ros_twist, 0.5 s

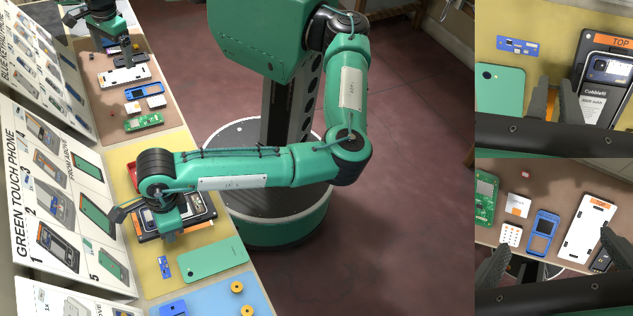R 436 -245 946, 0 0 -100, 0 -100 0, 110. L 713 208 844, -1 -1 -100, -50 -86 1, 14. Base. Camera 1032 636 1680, -52 -40 -75, -61 79 1

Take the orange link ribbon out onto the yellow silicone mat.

right_twist: {linear: {x: 0.000, y: 0.000, z: 0.000}, angular: {x: 0.00, y: 0.00, z: 0.00}}
right_gripper: {position: 0.110}
left_twist: {linear: {x: 0.004, y: 0.011, z: -0.048}, angular: {x: 0.00, y: 0.00, z: 0.00}}
left_gripper: {position: 0.011}
cmd_vel: {linear: {x: 0.000, y: 0.000}, angular: {z: 0.000}}
